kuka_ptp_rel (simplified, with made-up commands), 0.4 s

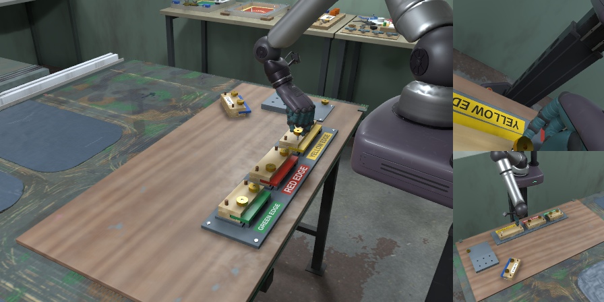R joints 37 61 32 92 -33 76 -167, 409 -130 74, 0 0 -100, -100 5 0, 10, tips 15 29 124, 15 63 125, 7 45 63, -11 43 56, -22 42 51. Torso joints 777. Base. Camera -96 808 602, 55 -67 -50, -77 -64 1

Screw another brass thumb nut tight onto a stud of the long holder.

PTP_REL {A1 -0.25, A2 0.97, A3 -0.37, A4 -0.29, A5 -0.37, A6 -0.67, A7 0.17}
GRIP(0.0)
